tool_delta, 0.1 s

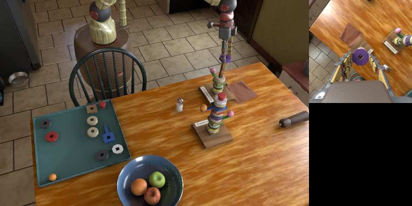R 376 844 1126, 16 99 -6, -42 1 -91, 57. Base. Camera 1130, 1 73 68, 100 -1 0

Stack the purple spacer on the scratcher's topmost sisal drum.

R498500515500500500491
